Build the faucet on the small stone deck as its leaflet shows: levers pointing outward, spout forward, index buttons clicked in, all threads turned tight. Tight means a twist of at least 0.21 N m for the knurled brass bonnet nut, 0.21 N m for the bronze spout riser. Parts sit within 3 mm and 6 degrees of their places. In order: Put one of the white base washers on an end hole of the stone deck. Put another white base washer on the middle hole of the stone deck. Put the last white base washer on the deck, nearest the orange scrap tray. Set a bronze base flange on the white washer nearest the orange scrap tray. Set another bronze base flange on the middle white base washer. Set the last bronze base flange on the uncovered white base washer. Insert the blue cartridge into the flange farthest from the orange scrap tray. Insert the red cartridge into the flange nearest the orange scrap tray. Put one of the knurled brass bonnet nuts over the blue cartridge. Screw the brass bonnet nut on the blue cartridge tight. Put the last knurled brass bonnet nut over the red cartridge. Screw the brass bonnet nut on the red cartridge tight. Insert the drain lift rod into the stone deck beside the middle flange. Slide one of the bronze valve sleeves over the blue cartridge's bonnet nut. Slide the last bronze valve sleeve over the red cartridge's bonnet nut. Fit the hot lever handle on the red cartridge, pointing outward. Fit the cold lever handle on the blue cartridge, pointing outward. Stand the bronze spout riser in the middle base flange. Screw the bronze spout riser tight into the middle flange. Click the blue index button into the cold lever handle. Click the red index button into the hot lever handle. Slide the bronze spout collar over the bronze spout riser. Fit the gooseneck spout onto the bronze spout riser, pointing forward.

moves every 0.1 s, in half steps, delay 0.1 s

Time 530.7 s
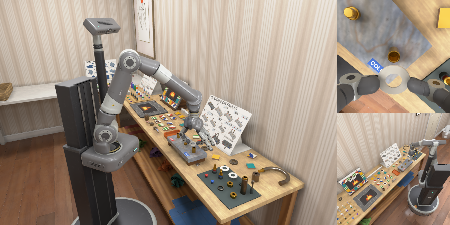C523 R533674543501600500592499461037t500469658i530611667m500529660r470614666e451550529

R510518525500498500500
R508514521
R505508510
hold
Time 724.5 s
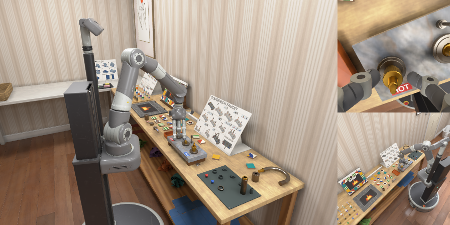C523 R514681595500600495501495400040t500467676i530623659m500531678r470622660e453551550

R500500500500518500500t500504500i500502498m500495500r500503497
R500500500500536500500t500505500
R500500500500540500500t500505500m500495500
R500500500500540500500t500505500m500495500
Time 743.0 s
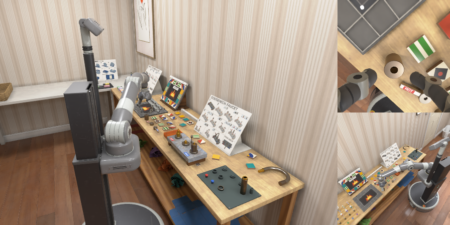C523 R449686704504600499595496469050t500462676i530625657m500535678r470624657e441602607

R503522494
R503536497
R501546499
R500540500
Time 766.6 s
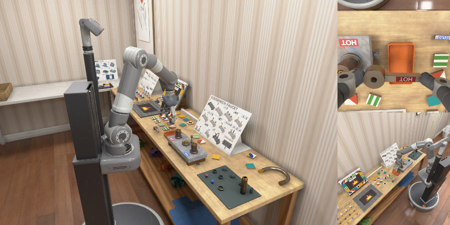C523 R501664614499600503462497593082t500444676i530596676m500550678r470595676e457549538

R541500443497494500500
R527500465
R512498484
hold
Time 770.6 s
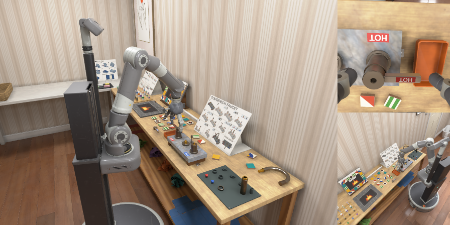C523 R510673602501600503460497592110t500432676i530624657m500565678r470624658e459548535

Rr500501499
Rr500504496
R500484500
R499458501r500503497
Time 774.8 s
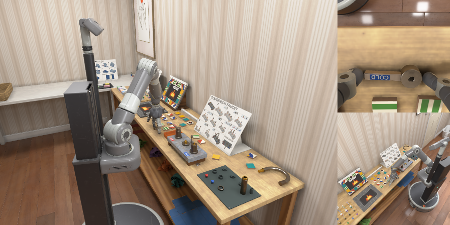C523 R473701650499600502463498593089t500442676i530625657m500554678r470625657e468569573

Rt500503500m500496500
Rm500495500
Rt500501500i500499501m500496500
Rt500507500i500496504m500488499r500495504
Rt500513499i500493506m500480497r500493506
Rt500515499i500492507m500478497r500493506
Rt500517498i500490508m500476496r500492506
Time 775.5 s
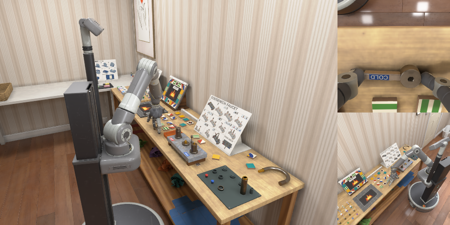C523 R473701650499600502463498593084t500443676i530622660m500550678r470621660e468569573

Ri500492506r500492506
Rr500492506
Ri500495503r500492505
R500496500r500492505
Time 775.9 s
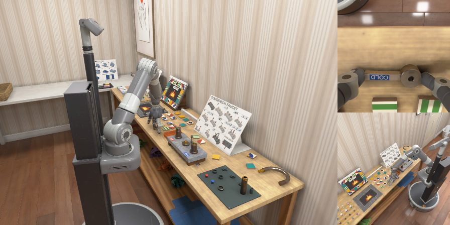C523 R473701650499600502463498593082t500445676i530611668m500550678r470612667e468569573

R500488500i500498501r500492505
R503474494i500495503r500492505
R508460485
R517446469i500495503r500496502
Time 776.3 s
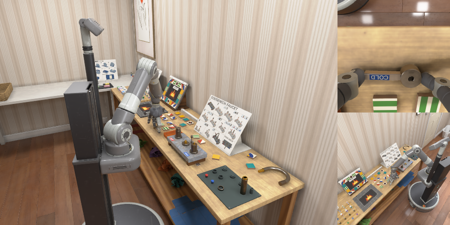C523 R474698650500600502463498593082t500445676i530607670m500550678r470603673e468568571

R530436449
R538430435
R539428433i500498501r500498501
R539430433
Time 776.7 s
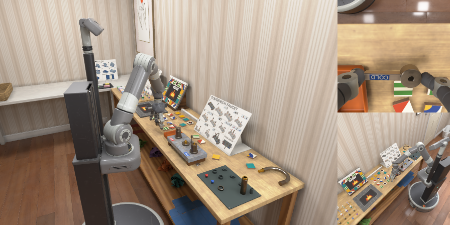C523 R480685640500600503463498593082t500445676i530603673m500550678r470599675e465559559

R539432433499498501500
R542436430i500498501
R546444426
R549454420
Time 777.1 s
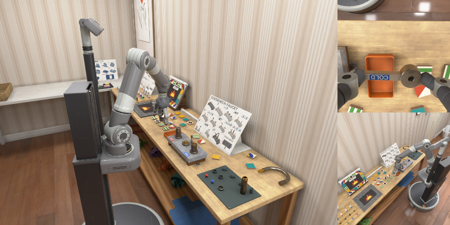C523 R488670625499600503462497592082t500445676i530601674m500550678r470597676e459550543

R551466417
R554478414497498500500
R554488411
R551496411
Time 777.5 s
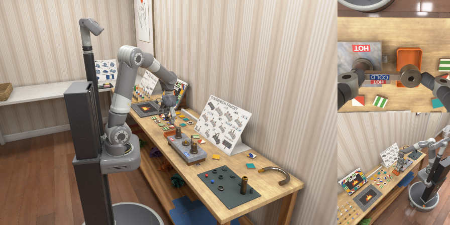C523 R500662607499600502461497592082t500445676i530600674m500550678r470597676e451546533

R554498411500498500500
R554500411
R554500411
R554502411
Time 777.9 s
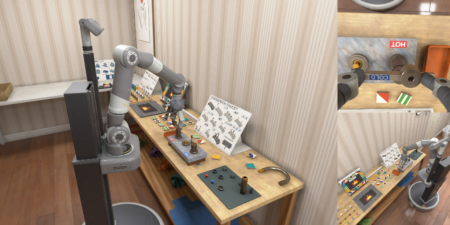C523 R511662587499600503460497591082t500445676i530600674m500550678r470597676e448545527

R553504413499498499500
R553504413
R554504411
R554506411
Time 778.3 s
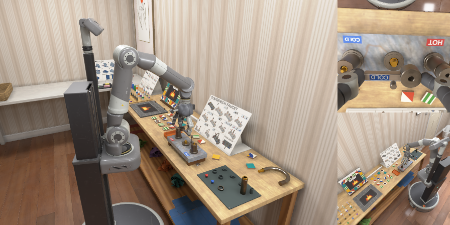C523 R523663567499600503459497591082t500445676i530600674m500550678r470597676e449545524

R553508413499498499500
R547506421
R538504435
R525504458
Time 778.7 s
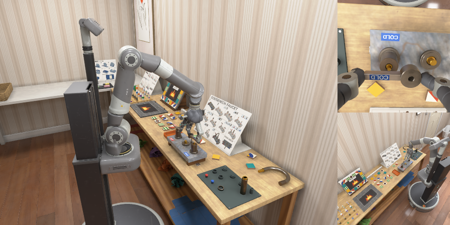C523 R535664548499600502458497591082t500445676i530600675m500550678r470597676e453546521

R509502484
hold
hold
hold
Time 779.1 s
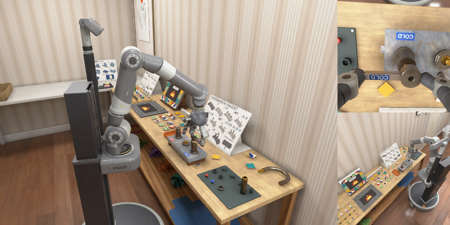C523 R538665543499600502458498591082t500445676i530600675m500550678r470597676e455546520

R500506500
R500514500500502497500
R500520500
R500518500501502499500
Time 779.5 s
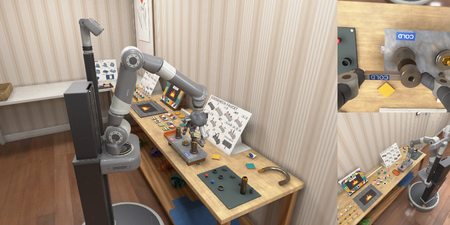C523 R538666543500600502458498591082t500445676i530600675m500550678r470597676e456546520

R501516499
R501516499
R500514500
R500512500
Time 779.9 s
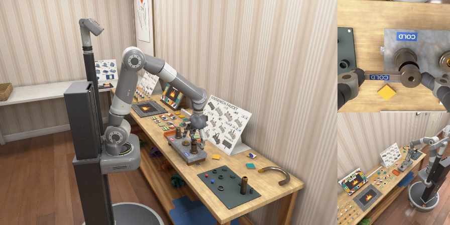C523 R538670543501600502459498591082t500445676i530600675m500550678r470597676e458547520

R499506499
hold
R500500500
hold
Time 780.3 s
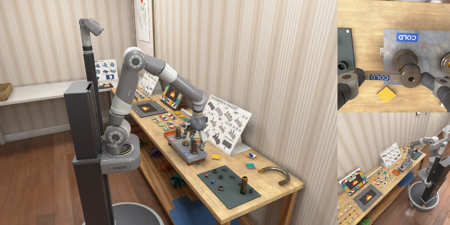C523 R538672543501600502459498591082t500445676i530600675m500550678r470597676e459547520

Rt500512500i500499500m500481498
Rt500504500m500494500
Rt500499500i500501500m500501500
Rt500498500i500501500m500502500
Rt500497500m500503500
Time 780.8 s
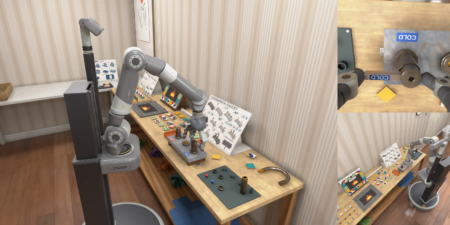C523 R538672543501600502459498591086t500443676i530600674m500552678r470597676e459547520

Rt500496500m500503500
Rt500487500i500512493m500513500r500513492
Rt500490500i500514491m500512500r500517490
Rt500493500i500512492m500509500r500516490
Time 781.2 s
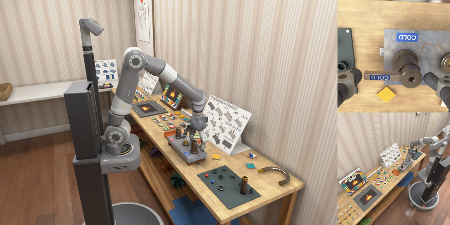C523 R538672543501600502459498591100t500437676i530606671m500560678r470603673e459547520

Ri500513489r500516489
Ri500514489r500512491
Rr500509493
Rr500504496
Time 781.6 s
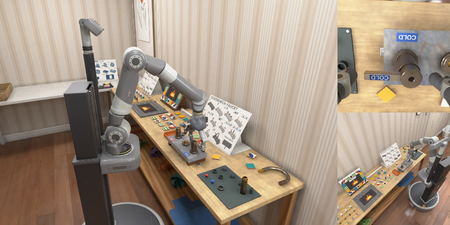C523 R538672543501600502459498591110t500432676i530618663m500565678r470622659e459547520

hold
Ri500503497
hold
R500498500
R500488500i500504497
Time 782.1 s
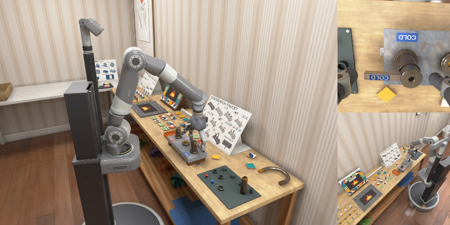C523 R538672543501600502459498591110t500432676i530622659m500565678r470624657e459547520

R499478499
R499476499i500503497
R500480500i500501499
R500488500
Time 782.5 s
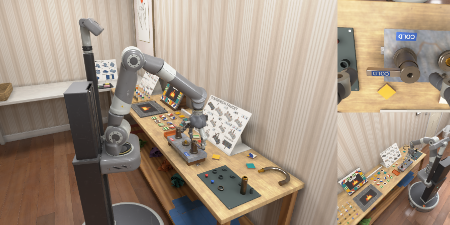C523 R538668542501600502459498591110t500432676i530625657m500565678r470624657e456546520

hold
hold
hold
R519496476t500508500m500492500
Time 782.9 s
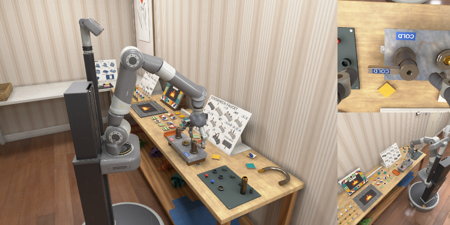C523 R538667542501600502459498591110t500432676i530625657m500565678r470624657e455546520

R539492449t500512500m500489500
R555490428501500501500m500489500
R561488421t500507500m500489500
R563490416t500505500m500489500
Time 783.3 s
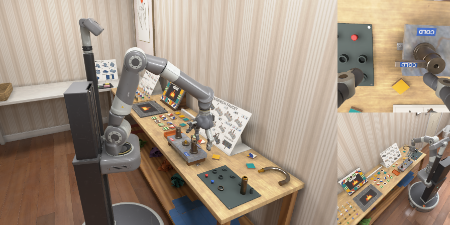C523 R547665531500600503459497591090t500442676i530625657m500555678r470624657e460547518

R562492414500500500500t500504500m500488500
R564496415t500506500m500488500
R564498415500500500500t500508500m500488500
R563502416t500511500m500488500
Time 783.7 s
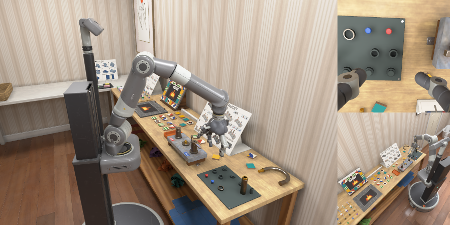C523 R561663512500600503459497591071t500447676i530625657m500541678r470624657e471551513

R564508415500500500500t500512500m500494500
R563514416t500512500m500495500
R563518416500500500500t500508500m500499500
R561524418500500500500t500503499i500498502m500492498r500499501
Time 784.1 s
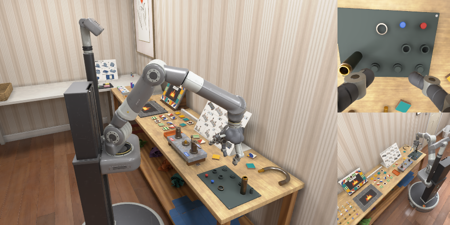C523 R575666493499600504459496591050t500459676i530625657m500533678r470624657e484559505

R559528421t500504500i500499500m500499500r500501500
R549526434t500504499i500499501m500495499r500500501
R536520452499500499500t500510498i500495504m500490497r500495505
R520510475t500502500i500501499m500500499r500499500
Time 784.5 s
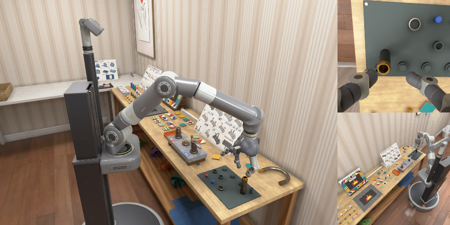C523 R587671477498600505459495591041t500464676i530624658m500528678r470625657e496571497

R507502493t500501500m500505501r500501499
R500498500r500505496
Rr500503497
R500502500500500500500r500503497
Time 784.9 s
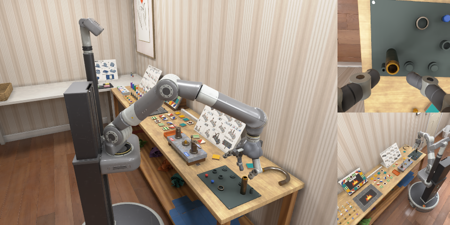C523 R589672475498600504458496591040t500467675i530624657m500530678r470623659e499574496

R499510501
R497522500
R499536499
R500546500
